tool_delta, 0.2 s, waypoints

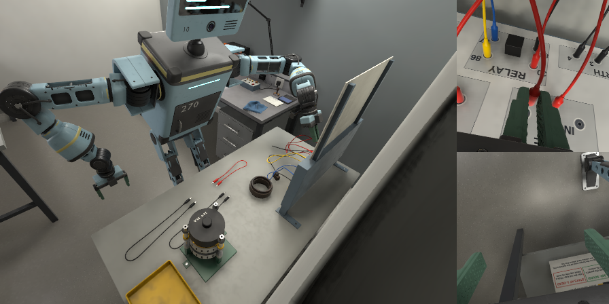R -472 846 633, 1 100 2, 72 -2 70, 110. L 460 563 775, 39 82 -42, 72 1 70, 11. Base. Camera 1563, 6 66 75, 100 -9 0

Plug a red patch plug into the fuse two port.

L500500500500500500490 B500500500
